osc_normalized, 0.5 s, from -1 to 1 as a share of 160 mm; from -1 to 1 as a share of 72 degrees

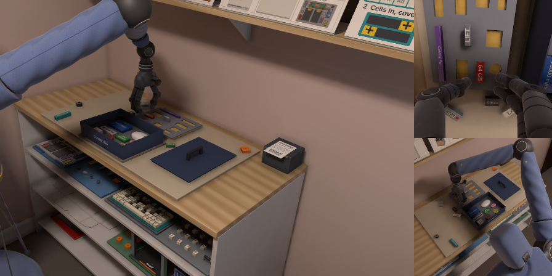R 791 -9 68, 0 1 -100, -98 -21 0, 49, tips 0 -37 177, 15 35 178, -15 35 178. Base. Camera 12 -1432 782, 55 69 -47, 80 -59 7

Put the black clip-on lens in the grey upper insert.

[-0.448, 0.600, 0.079, 0.000, 0.000, 0.000, 0.34, 0.000, 0.000, 0.000, 0.000, 0.000, 0.000, 0.000, 0.000, 0.000, 0.000, 0.000, 0.000]
